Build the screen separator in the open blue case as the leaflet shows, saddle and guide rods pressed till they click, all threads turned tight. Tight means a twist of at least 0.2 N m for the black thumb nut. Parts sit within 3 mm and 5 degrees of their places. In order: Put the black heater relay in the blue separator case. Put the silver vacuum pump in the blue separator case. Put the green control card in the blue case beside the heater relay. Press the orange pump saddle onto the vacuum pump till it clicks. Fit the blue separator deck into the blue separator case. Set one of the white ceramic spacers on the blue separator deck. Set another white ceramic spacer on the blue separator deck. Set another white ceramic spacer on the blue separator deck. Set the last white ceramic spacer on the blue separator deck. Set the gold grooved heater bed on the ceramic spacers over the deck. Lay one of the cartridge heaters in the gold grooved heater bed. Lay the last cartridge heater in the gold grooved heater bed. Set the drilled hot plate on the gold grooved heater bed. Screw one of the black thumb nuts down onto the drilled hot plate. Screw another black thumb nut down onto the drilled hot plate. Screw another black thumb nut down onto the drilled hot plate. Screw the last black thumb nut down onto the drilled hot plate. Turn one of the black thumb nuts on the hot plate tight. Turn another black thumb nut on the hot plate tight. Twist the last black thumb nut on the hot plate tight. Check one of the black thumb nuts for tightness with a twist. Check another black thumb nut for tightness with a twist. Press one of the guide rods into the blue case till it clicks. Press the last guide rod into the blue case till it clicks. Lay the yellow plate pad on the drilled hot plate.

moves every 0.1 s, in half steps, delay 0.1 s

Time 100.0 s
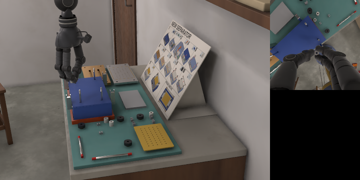C524 R446620558500600496455497411000t500488677i515511679m485510678e431494459

R483504611499450502500
R482506608499452502500
R484506602500454500500
R487504587500462500500e496498585
R489502568500470500500
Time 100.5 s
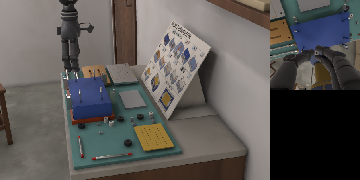C524 R443621586501600494498494400000t500488677i515511679m485510678e434491489

R491504544502480501500
R494506523502488501500
R497504509
hold
hold
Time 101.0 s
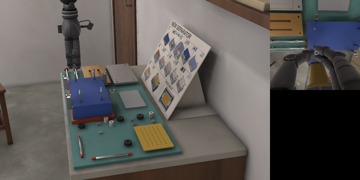C524 R441623597501600494515494401000t500488677i515511679m485510678e433491500

R497498501
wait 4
R496498501
hold
hold
hold
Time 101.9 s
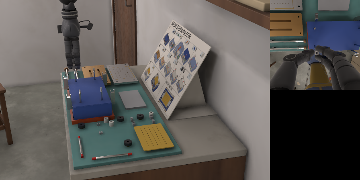C524 R441623597501600494514494401000t500488677i515511679m485510678e433491499

R499498502
R499502504503500499500
R498504506
R499504504
R499504504501500498500
R497508501
R497510501
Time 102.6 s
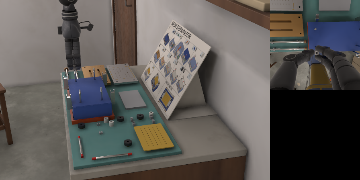C524 R441624597502600496514495401000t500488677i515511679m485510678e434492499

R497508501
R497508501
R497508501
R497510501
R497508501
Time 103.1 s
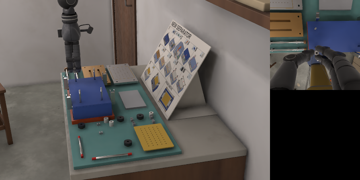C524 R441627597502600496514495401000t500488677i515511679m485510678e435494500

R497508501
R497508501
R497510501
R497510501
R497510501
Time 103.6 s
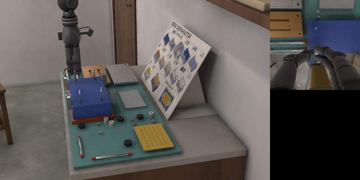C524 R441630597502600496514495401000t500488677i515511679m485510678e436495500

R497510501
R497510501
R497508501
R497508501
R497508501
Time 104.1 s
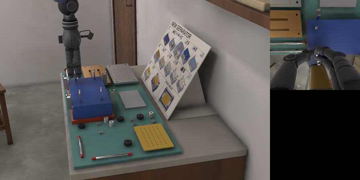C524 R441633597502600496514495401000t500488677i515511679m485510678e438497501

R497510501e504504506
R497510501e502504505
R497508501
R497508501
R499506502
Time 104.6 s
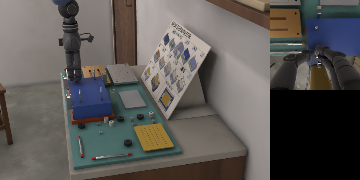C524 R441636597502600496514495401000t500488677i515511679m485510678e438498502

hold
R497500501
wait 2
Rt500505498i500496498m500497499
Rt500500499i500501499m500502500
Rt500495499i500506499m500507500
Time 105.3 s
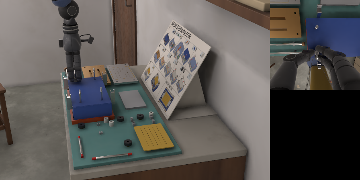C524 R441637597502600496514495401000t500488677i515511679m485510678e439499503

Rt500493500i500507500m500508500
Rt500493500i500507500m500508500
Rt500496500
Rt500498500i500501500m500502500
hold
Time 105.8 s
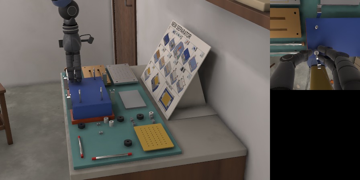C524 R441637597502600496514495401015t500480676i515518678m485518678e439499502

Rm500499500
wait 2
R497480501
R497462501
R500446500500504500500
R508444496500510500500t500498500i500503500m500503500
R527460484500526500500
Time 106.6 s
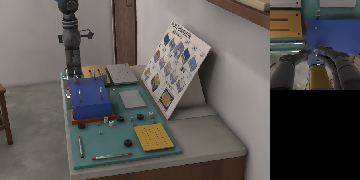C524 R441630597502600496514496401016t500480676i515518678m485518678e437496500

R543482473501542498500e508506465
R562498460501558498500i500501500e519518458
R571506455501570498500e527528452
R574508451501576498500e532534450
R576508450501576496500e530534451
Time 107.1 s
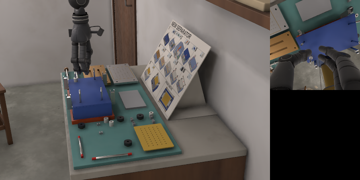C524 R454626589501600497472497404020t500478676i515521678m485521678e439497490

R574508451501574496500e526534454
R574510451501574498500e525536458
R574508451501576498500e523536459
R576508452501576496500e522536461
R576510452501574496500e521536463
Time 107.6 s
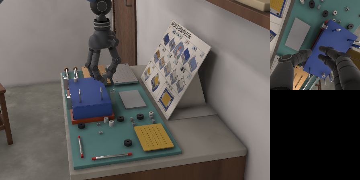C524 R475628576500600498417499444020t500478676i515521678m485521678e445506477

R574510451501574498500
R574514451501576498500
R574520451499576497500
R574526451499574497500
R573530453501574498500e523546476
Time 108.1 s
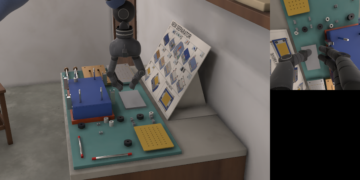C524 R495632562500600499401500510020t500478676i515521678m485521678e451516467

R571536455501572498500e522548478
R566540457501566498500e523550483
R552538465501554498500
R538534475501540498500
R521528488499522497500
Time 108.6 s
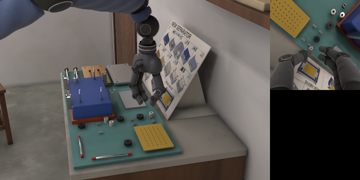C524 R513642551500600500425500566020t500478676i515521678m485521678e456528461

R505524498
hold
R497502501
R497498501
R497498501
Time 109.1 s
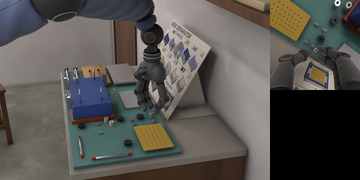C524 R516648549501600499431501573020t500478676i515521678m485521678e458532460

hold
hold
hold
R497496503
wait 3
R499506502
R499518502
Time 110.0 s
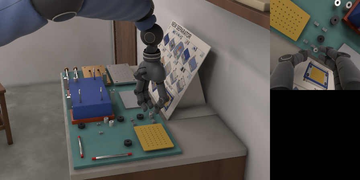C524 R516648549501600499431501573020t500478676i515521678m485521678e458532460

R499522502
R497518501
R497508503
hold
Rt500504500i500496500m500497500
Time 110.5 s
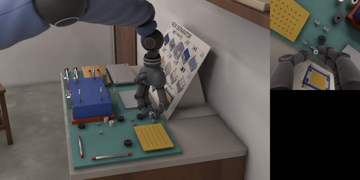C524 R516652549501600499431501573020t500478676i515521678m485521678e459535461

R497498501i500495500m500496500
Rt500505500
Rt500505500i500495500m500496500
Rt500505500i500495500m500496500
Rt500506500i500495500m500496500
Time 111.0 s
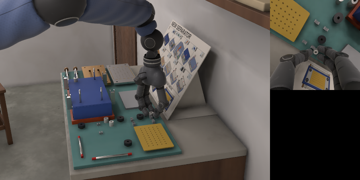C524 R516652549501600499431501573013t500481677i515516678m485517678e459535461

Rt500506499i500495500m500496500
Rt500501499i500500499m500496500
Rm500496500
Ri500502500m500495500
Rt500504499i500497500m500500499
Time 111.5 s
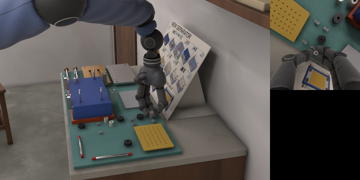C524 R516652549501600499431501573006t500484677i515513678m485512678e459535461

Rt500507498i500495499m500498498
hold
Ri500495498m500498499
Rt500503499
Rt500502499m500500501
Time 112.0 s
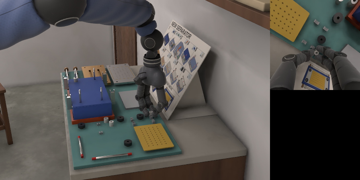C524 R516652549501600499431501573002t500487676i515513678m485510677e459535461

hold
R497496501
R497482501
R494466504e493484502
R481460517502500501500e494480506
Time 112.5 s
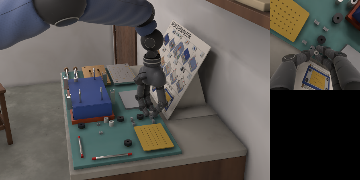C524 R516652549501600499431501573002t500487676i515512678m485510678e459535460

R464466532
R447468549499498502500
R432466561499498502500
R424462567501496503500
R424462567e494480530
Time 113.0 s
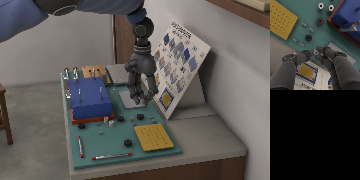C524 R506643559500600500431500572002t500487676i515512678m485510678e457529464

R423462569501496503500t500503499m500499499e486460542
R423462571501496503500e479448548
R423460571e482458545
R423462569501498503500i500495498e489476538
R424464567503496503500e493486538
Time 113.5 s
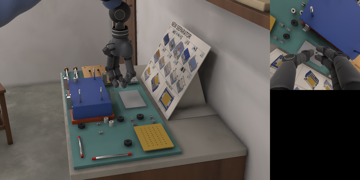C524 R486633576499600501429499570002t500487676i515512678m485510677e453518474

R426462568503496503500t500504499e493486538
R427464566i500494498e495486540
R430468561501498503500t500502500i500496499m500501501e495488539
R443474550501498503500t500502499e495492532
R457480538501498503500e498496525
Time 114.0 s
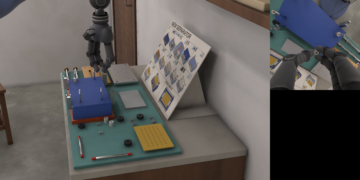C524 R467625593498600502427497568002t500487676i515512678m485510677e451513485

R473490524
R485498514
R491502507
hold
hold
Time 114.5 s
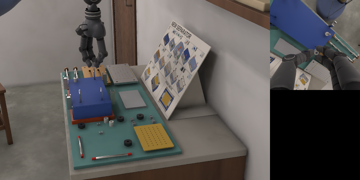C524 R461623599497600503426496567002t500487676i515512678m485511678e450512490

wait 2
R499500504
R500502506
R499504504
R497504503
R497506501
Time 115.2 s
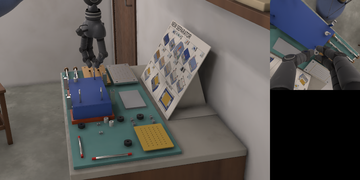C524 R461624600496600503426495567002t500487676i515512678m485511678e450513490

R497508501
R497508501
R497508501
R497508501
R497508501
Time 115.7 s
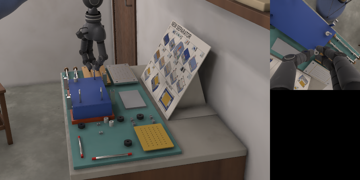C524 R461626600496600503426495567002t500487676i515512678m485511678e451514490

R497508503
R497510503
R497510501
R497508501
R499508502
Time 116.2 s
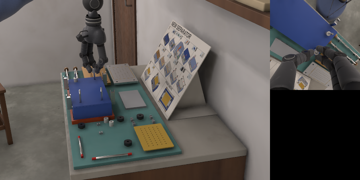C524 R461629600496600503426495567002t500487676i515512678m485511678e452516491

R499510502
R497510501
R497508501
R497508501
R497508501
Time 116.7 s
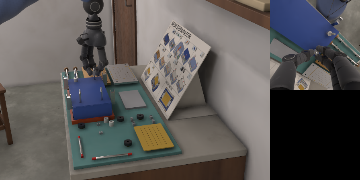C524 R461632600496600503426495567002t500487676i515512678m485511678e454518491

R497508501
R497508501e502504501
R497510501
R497508501
R497508501
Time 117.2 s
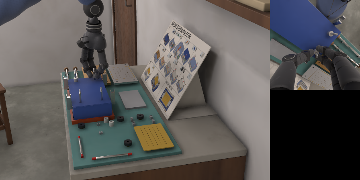C524 R461635600496600503426495567002t500487676i515512678m485511678e454519491

R497506501
hold
hold
hold
Rt500501500i500497499
Rt500501500i500500501
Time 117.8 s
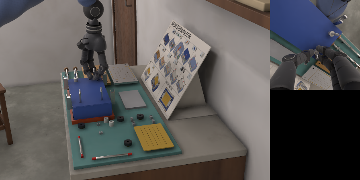C524 R461636600496600503426495567002t500487676i515512678m485511678e455520492

Rt500498500i500502500m500502500
Rt500497500i500503500m500503500
Rt500496500i500504499m500505500
Rt500496500i500504500
Rt500498500i500504500m500504500
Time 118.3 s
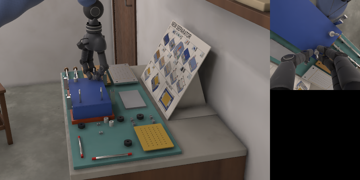C524 R461636600496600503426495567009t500483676i515516678m485514678e455520492

Rt500499500i500502500m500503500
Rt500499500
hold
Rm500501500
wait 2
R497482501
R497462501
R499438496500498500500
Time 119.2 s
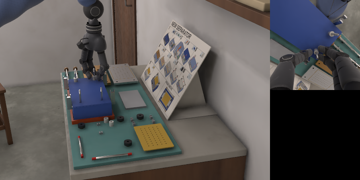C524 R461635600496600503426495567015t500481676i515518678m485518678e454519491

R503426486500492500500t500497500i500503500m500503500e476460479
R511428462501480498500e472454459
R518438434501468498500i500502500e470458439
R524450413501460498500e472466423
R528462402499454497500e471470418
